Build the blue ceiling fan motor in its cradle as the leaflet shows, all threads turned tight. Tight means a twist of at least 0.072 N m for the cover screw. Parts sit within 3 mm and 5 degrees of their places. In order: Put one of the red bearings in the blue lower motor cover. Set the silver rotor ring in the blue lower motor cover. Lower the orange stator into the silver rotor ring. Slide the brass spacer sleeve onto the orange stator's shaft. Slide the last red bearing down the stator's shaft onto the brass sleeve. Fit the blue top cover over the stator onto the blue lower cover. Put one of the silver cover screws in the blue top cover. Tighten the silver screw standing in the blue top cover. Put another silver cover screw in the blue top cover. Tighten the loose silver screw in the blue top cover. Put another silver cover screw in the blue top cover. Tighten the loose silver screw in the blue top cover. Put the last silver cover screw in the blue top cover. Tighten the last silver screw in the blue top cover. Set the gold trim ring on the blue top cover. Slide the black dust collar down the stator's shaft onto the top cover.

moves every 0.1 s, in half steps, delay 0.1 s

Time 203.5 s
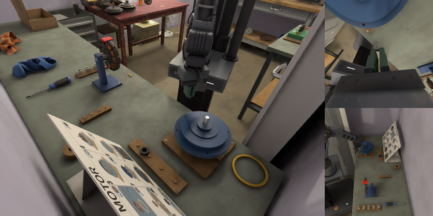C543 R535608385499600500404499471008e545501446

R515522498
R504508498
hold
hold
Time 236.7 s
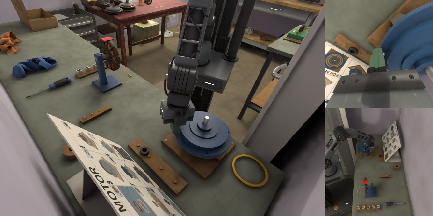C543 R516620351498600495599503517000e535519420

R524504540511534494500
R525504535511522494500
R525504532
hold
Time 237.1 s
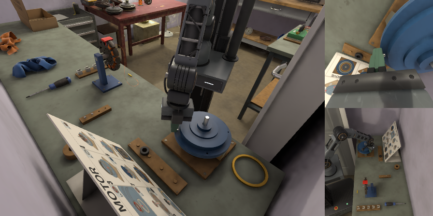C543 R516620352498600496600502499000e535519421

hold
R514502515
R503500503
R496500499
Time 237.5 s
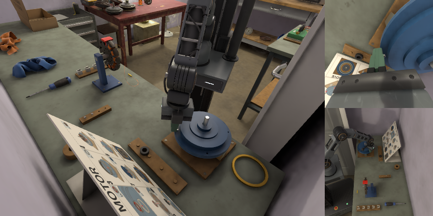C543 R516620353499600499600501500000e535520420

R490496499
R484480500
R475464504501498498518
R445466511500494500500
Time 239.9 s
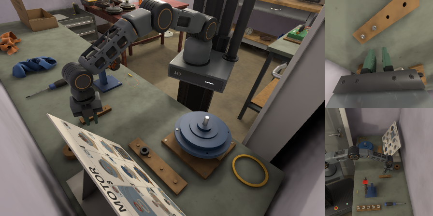C543 R440631366500600500593500537018e496550422

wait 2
R494502519
R488506538
R483508546
R486510541502500501500
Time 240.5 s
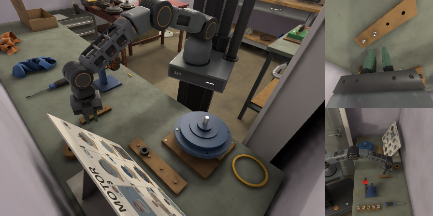C543 R438632372500600500593500537018e495547425

R490512526
R495514514
hold
R500504500
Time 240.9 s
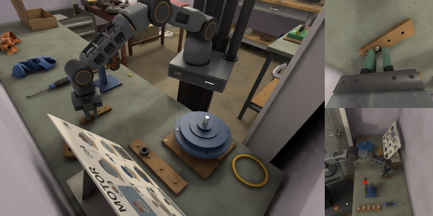C543 R437634376500600500593500537018e494547426

R500500500500500500482
hold
R500500500
hold
hold
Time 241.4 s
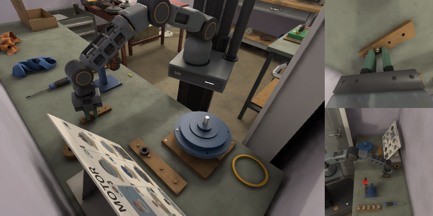C543 R437634376500600500593500537013e494547426

hold
hold
hold
R505476497
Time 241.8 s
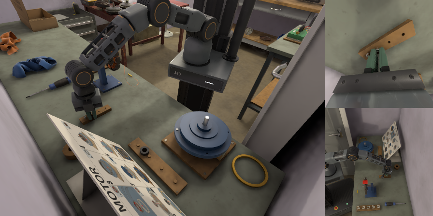C543 R437634376500600500593500537007e494547426

R515452492500502500500
R545442476500504500500
R573450460501506498500
R589462450501506498500
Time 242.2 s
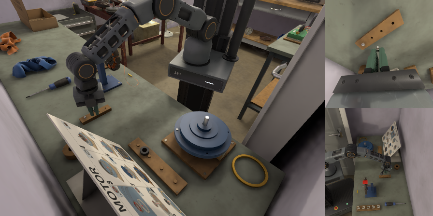C543 R448623370500600501594500534007e500538425

R593472449500506500500
R597476447500506500500
R597480447500508500500
R596482446498508499500
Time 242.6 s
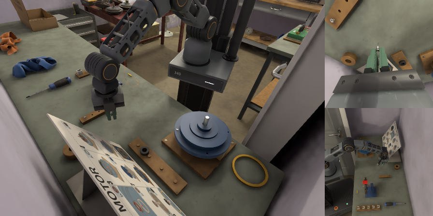C543 R466618360499600501595500530007e511531421

R596482446498506499500
R594480447500506500500
R597480447500508500500
R597482447501508498500
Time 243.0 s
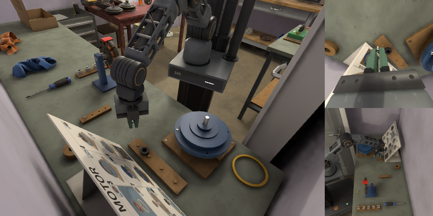C543 R490614347499600500597501524007e521528417

R594482447501506498500
R596482446498506499500
R597482447498508499500
R594482447500508500500
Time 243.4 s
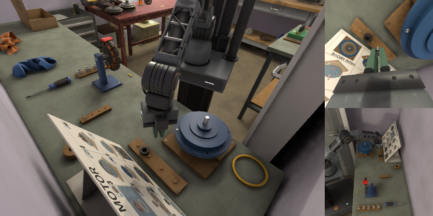C543 R510610335500600501598500518007e531530412

R596482446500506500500
R597484447500506500500
R594486447498508499500
R590494449498508499500
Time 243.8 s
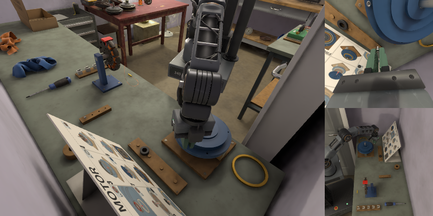C543 R531607324500600500599500513007e540536406

R583506454500506500500
R560522468
R533530481500502500500
R511520491498502499500
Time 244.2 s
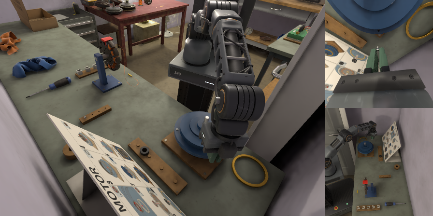C543 R542610318499600501599500511007e546546401

hold
R500500500
hold
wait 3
R498508514
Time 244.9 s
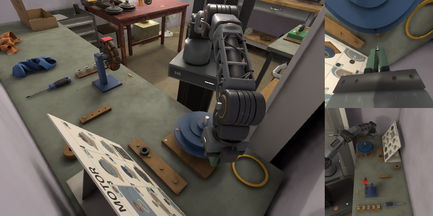C543 R542611317500600500599500510007e546546401

R497516527
R498516533
R498518530500498500500
R499516523
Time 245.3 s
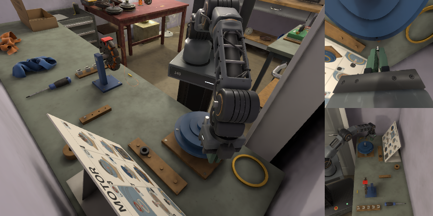C543 R542615323500600500599500511007e546539404

R499512513
R499510504
R499510502
R500512500
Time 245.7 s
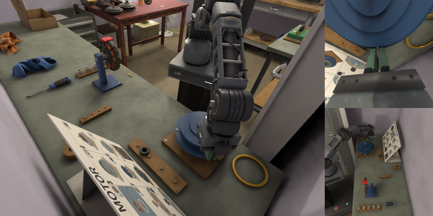C543 R542617325500600500599500511007e546538405

R500512500
hold
hold
hold
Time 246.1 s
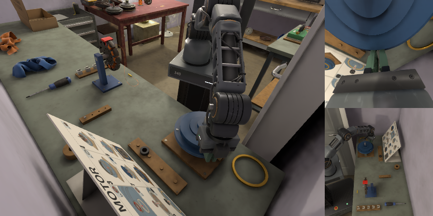C543 R542619325500600500599500511008e546539404

R499502502
R499504502
R499508502
R499510502500502500500
R497510500500512500500
R497510500500522500500
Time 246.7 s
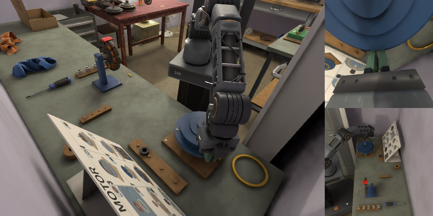C543 R542619325500600500600500505007e546539404

R496510502500528500500
R496510502500526500500
R497506500502516501500
R499504502
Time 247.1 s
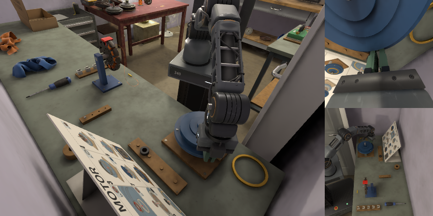C543 R541619325500600500600500491007e545539404

R499500502500502500500
R499498502
R499496502
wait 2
R499500502
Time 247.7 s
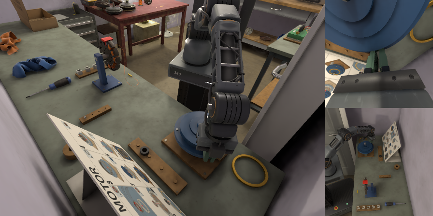C543 R541619325500600500599500490007e545539404

R499502502500500500510
R499502502500500500508
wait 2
R501500498500498500500
R501490493500486500500
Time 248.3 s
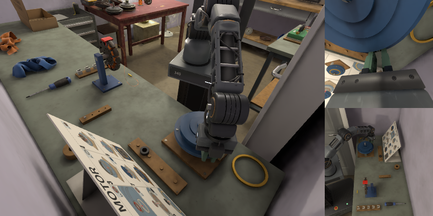C543 R541620325500600500600500490015e545539404

R501482487500472500500
R502486489500456500500
R504496495500442500500
R505502497500432500500
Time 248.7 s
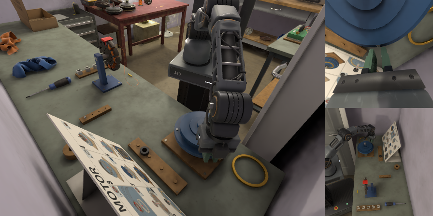C543 R541617323500600500599500515015e545540404

R507502498500426500500
R507502498500424500500
R505502497500422500500
R507502495500422500500
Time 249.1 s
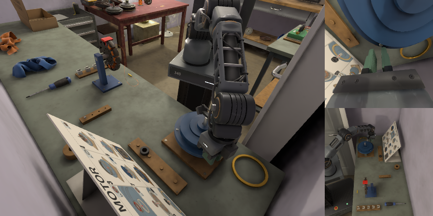C543 R543618323500600500576500564015e546541403

R507502495500424500500
R507502498500426500500
R506504500500428500500
R504502498500440500500
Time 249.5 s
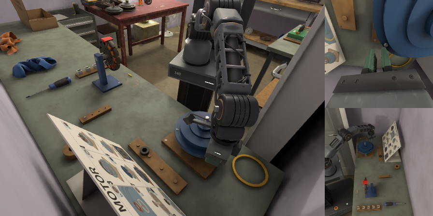C543 R544618322500600500524500597015e547542403

R503502500500454500500
R505508504500470500500
R509514508500486500500
R506514505
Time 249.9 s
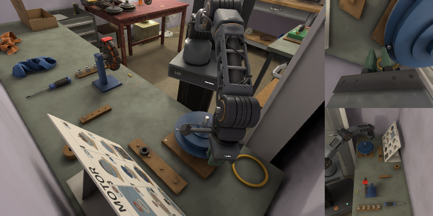C543 R546620323500600500500500600015e547541403

R502510501
hold
R499506502
hold
hold
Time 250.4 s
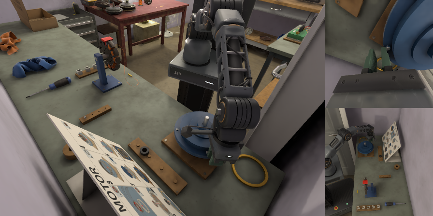C543 R546621323500600500500500600015e548541403

R500502500
R499498502
R499498507500500500500
R498496511
R489496509
R476498509
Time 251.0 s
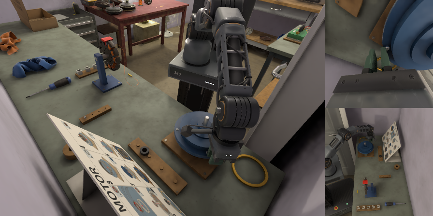C543 R546620323500600499499501600014e547540404

R468498509
R465498509503502500486
R468496509
R466496508
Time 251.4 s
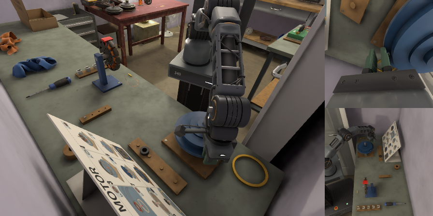C543 R540620323500600499500501600013e545540404

R472496502
R491496492
R519498490
R534500501
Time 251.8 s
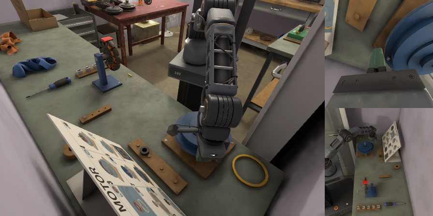C543 R539620323500600500500500600000e544542403

R542500507
R540500509
R525500514500498500500
R505500515
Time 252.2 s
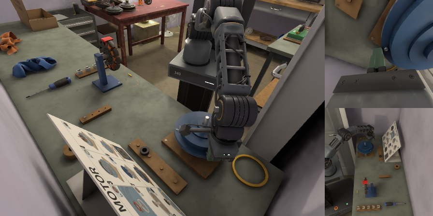C543 R546620325500600500499500600000e548539404

R488502511
R475502507
R468502506
R465500506
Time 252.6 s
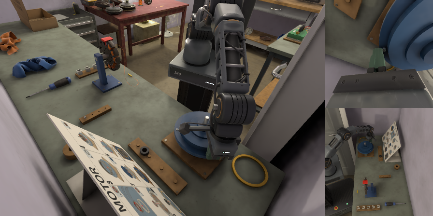C543 R543620325500600499499501600000e546538405

R466500508
R466500505
R476498500
R491498495
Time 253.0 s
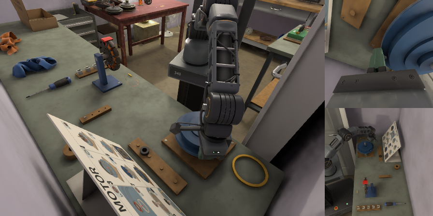C543 R538620325500600500499500600000e543539404

R514498493
R532500497
R540500500
R538500502
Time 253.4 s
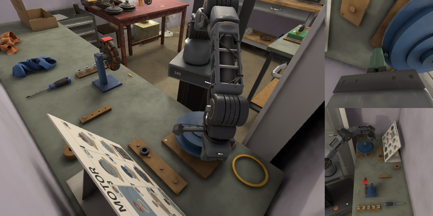C543 R543620325500600500499500600000e546540404

R526502507
R508502512
R488500511
R475500507
